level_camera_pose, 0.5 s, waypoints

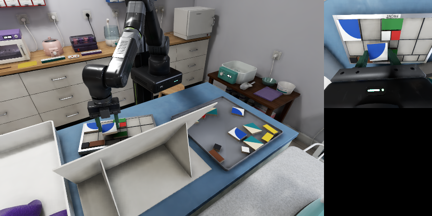R -213 478 532, 0 100 0, 95 0 30, 56. Base. Camera 541, 0 58 81, 100 -1 0
R447619383500600500595500530056 B500500500

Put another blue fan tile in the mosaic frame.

R427623378500600500597500523047
